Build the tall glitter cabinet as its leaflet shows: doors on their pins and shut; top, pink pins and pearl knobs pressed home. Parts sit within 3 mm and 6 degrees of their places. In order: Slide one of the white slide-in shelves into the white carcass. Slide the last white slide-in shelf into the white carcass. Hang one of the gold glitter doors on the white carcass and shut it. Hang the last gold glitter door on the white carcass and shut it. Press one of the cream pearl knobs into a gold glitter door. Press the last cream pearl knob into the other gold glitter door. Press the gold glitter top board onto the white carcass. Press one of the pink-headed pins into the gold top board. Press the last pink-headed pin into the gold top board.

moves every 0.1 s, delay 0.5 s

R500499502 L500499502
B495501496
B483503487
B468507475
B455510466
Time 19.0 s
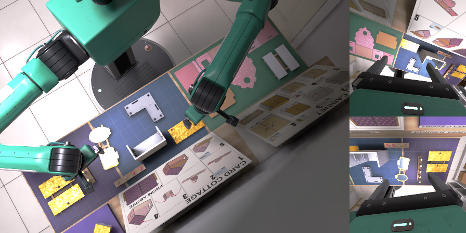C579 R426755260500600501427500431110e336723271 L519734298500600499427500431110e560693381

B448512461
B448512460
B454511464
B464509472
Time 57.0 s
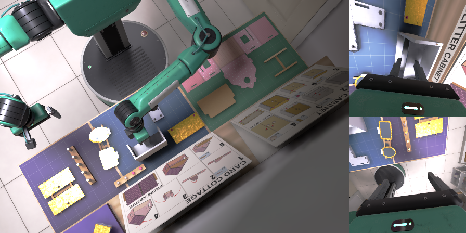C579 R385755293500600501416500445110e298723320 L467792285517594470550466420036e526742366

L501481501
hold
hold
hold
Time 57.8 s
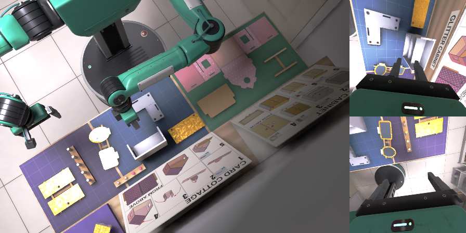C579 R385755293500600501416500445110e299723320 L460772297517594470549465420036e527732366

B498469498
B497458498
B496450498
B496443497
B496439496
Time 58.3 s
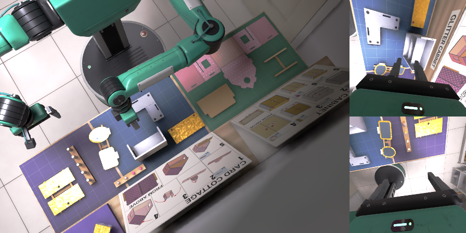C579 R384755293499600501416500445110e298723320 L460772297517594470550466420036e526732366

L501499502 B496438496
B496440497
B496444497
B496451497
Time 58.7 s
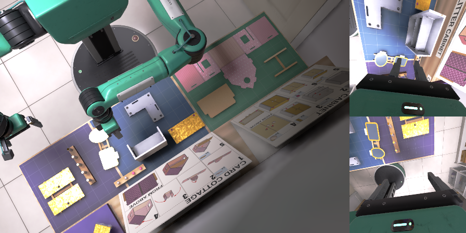C579 R369755285500600501416500446110e283724312 L444772289517594470549465420036e511732357

B497460497
B498472498
B499484499
hold
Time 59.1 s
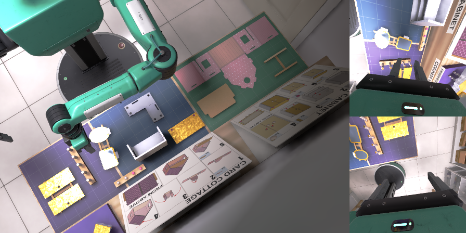C579 R342755271500600501415501447110e259723301 L417772274517594470548465419036e488732344

hold
hold
hold
hold
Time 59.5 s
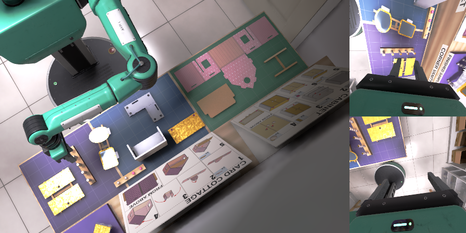C579 R327755264500600501415501447110e243723293 L403772266517594470547465419036e473732335

R506508496500508500494 L513499509501500501500
R516516492500517500483e511494489 L530499520502500501500
R526525487500525501500 L546499529503500502500
R530532482499531500488 L553500534504500503500
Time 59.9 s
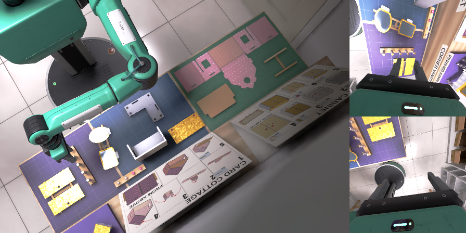C579 R328755265500600501415500447110e242723293 L403772267517594470548465419036e472732334

R531536479499535500500e525490478 L556500537505500503500
R530537479499536500490 L556499537505500502500
R530537480499535500500e531496475 L556499537505500502500
R531536480499535499500e532500475 L557499538505500503500
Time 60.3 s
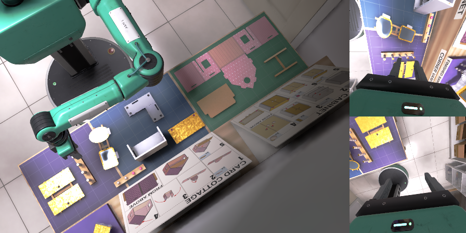C579 R331760262500600501408500462093e243722291 L411772271516595472548467418036e477732337

R532536480499536499500 L557499538505500503500
R532536479499535500500 L557499537505500502500
R531537479499535500500 L557499537505500502500
R529535480499534499500 L557500537505500503500
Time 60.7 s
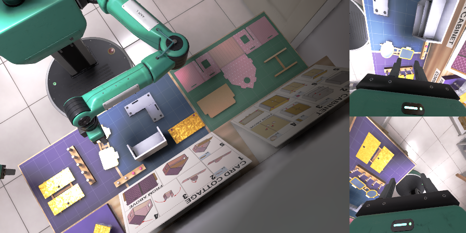C579 R344776253499600501401499511071e254717282 L434772286512597477549474417036e497735354

R523529485499527499500 L556500537505500503500
R515523491499518500500e524503489 L555499537505500502500
R507515496499509500500e514500494 L556499537505500502500
R502507499 L556499537505500502500
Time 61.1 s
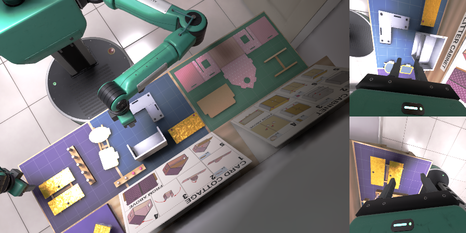C579 R356790245499600501416498554071e268717272 L455772299509598483549481415036e513737376

R500503500 L555499536505499502500
L553500535505499502500
L542500528504500502500
L530499520
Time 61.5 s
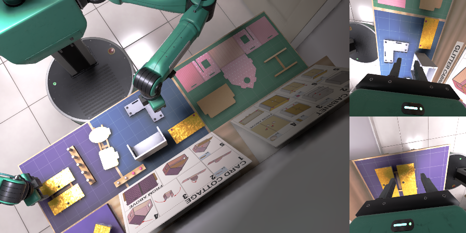C579 R366804238499600501444498583071e281719265 L483772317504599491550490414036e522739400

L515499510501500500500
R499499501 L504499504
hold
hold
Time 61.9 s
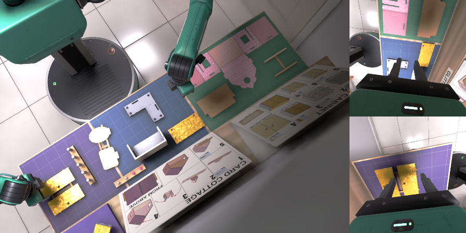C579 R366806238499600501445499583071e282719264 L506773331500600497551498414036e524740420

hold
hold
R499498501 L498499500
R499498502
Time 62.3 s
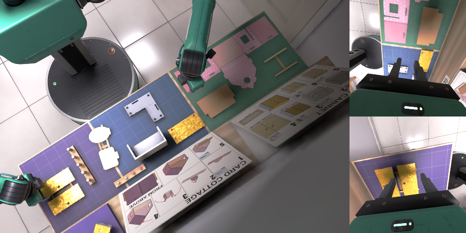C579 R366805238499600501445499583071e282719264 L512773335500600499550499414036e524740426

L499499500
hold
hold
R494510496500500499500
R489521492e494517499
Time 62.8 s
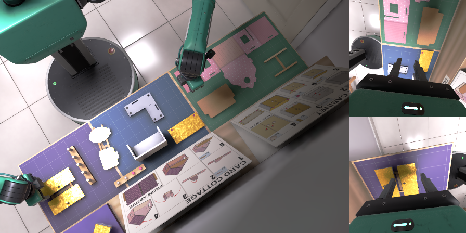C579 R366805238499600501445499583071e282719264 L511773335500600499550499414036e524740426

R488527492e495522498
R490525494500501499500e497520498
R495517497
R498509500
R499503501
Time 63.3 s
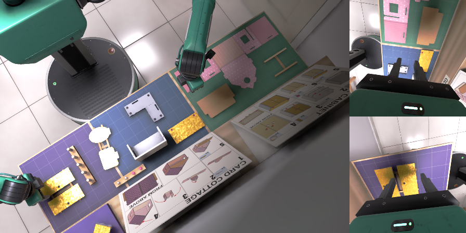C579 R366805238499600501445499583071e282720264 L511773335500600499550499414036e524740425

hold
hold
R500499501500500500460
R500499501500500500460
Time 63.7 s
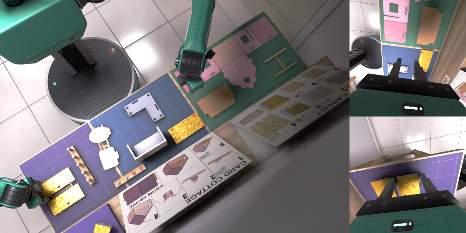C579 R362817235501600501445500584071e279727264 L511772334500600499550499414036e524740425

R500499501500500500460
R499499501500500500490
R499499501500500500490
R499499500500500500490
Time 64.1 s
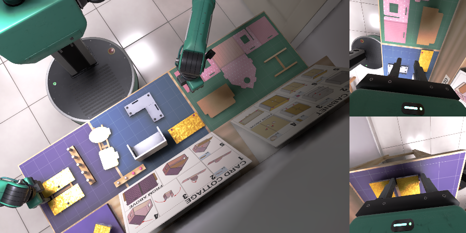C579 R362818235501600501445500584071e279728264 L511773335500600499550499414036e524740425

hold
R500499501
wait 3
R500485501
R502470501499498499500
